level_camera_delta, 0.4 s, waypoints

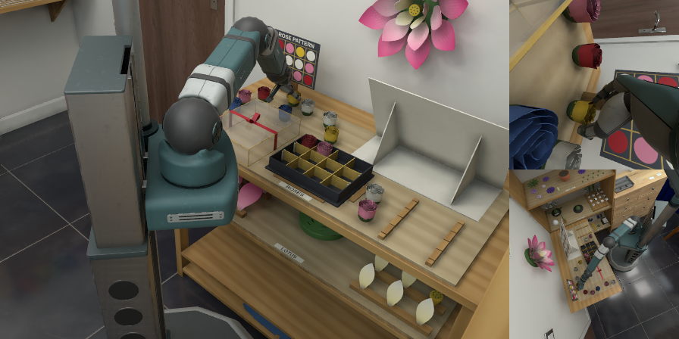R 179 801 1564, 64 72 28, -40 -1 92, 35, tips 15 12 124, 15 82 126, 6 43 74. Base. Camera 859, 3 59 80, 100 -5 0

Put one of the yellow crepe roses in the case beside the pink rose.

R501501500500499500490t500507500i500493500m500500499 B500500500
